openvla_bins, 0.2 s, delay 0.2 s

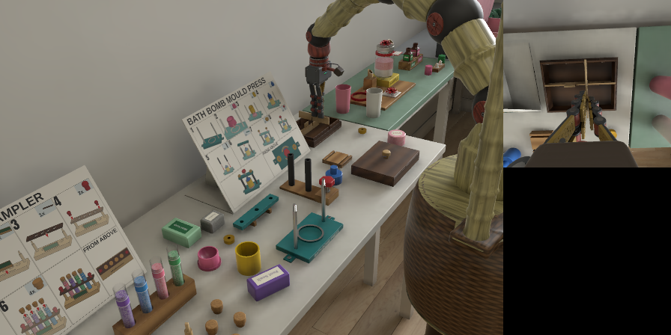R 240 -199 1761, 7 86 50, 61 -43 66, 3. Base. Camera 820, -8 -86 -51

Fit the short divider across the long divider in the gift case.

128 130 129 128 129 128 0 128 128 128
